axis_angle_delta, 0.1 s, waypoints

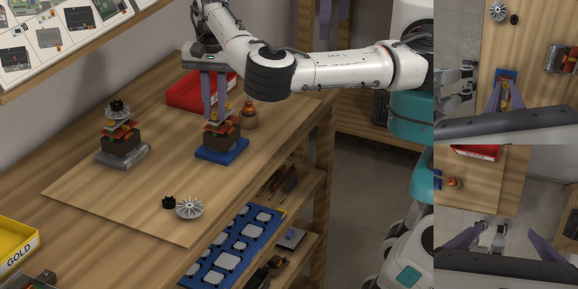R 355 -153 205, 0 0 -100, 0 -100 0, 128. L 486 263 128, 0 0 -100, 96 27 0, 21. Base. Camera -198 1517 955, 40 -74 -54, -89 -46 -3

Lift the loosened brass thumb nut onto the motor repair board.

right position: 0.0 0.0 0.1
left position: 0.0 0.0 0.3; rotation: -0.86 -0.26 -0.44 0.3; gripper: 1.0
base: 0.0 0.0 0.0
